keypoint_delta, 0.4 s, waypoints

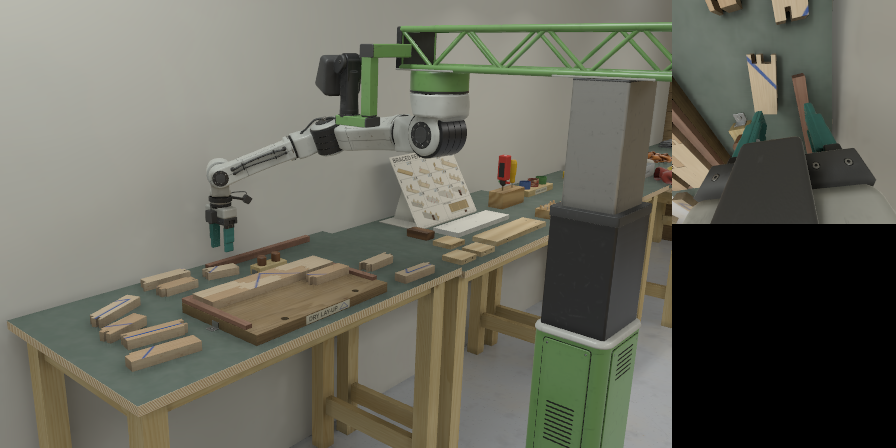R -338 595 1943, 0 100 0, -71 0 70, 56. Base. Camera 677, 0 26 97, 100 -1 0

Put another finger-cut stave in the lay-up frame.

R500500500500500500500500500 B520604500
